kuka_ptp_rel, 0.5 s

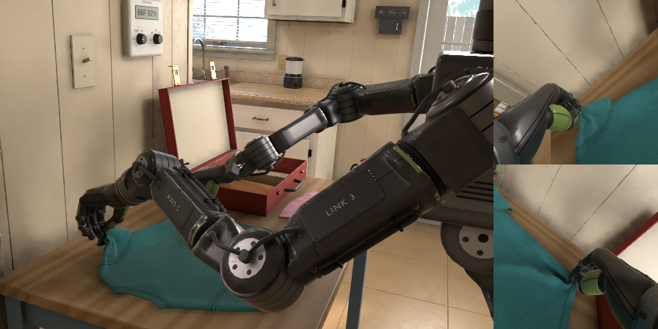R joints 76 35 -102 93 -162 57 -90, 605 -140 32, 27 -1 -96, 96 -1 27, 0, tips 14 56 117, 21 49 124, 3 57 126, -12 48 122, -28 50 110. L joints 46 21 -40 78 20 -56 26, 669 138 65, 27 -4 -96, -95 17 -27, 0, tips 20 -53 119, 23 -62 127, 5 -47 121, -12 -50 122, -27 -52 109. Torso joints 449. Base. Camera 96 837 461, 35 -90 -27, -93 -38 4

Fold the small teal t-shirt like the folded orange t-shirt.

R: PTP_REL {A1 12.90, A2 -4.42, A3 -20.58, A4 1.85, A5 -2.10, A6 -2.34, A7 19.05}
L: PTP_REL {A1 -4.40, A2 1.26, A3 0.96, A4 8.47, A5 -7.90, A6 -1.48, A7 6.30}
SET_torso({t1 1.5})
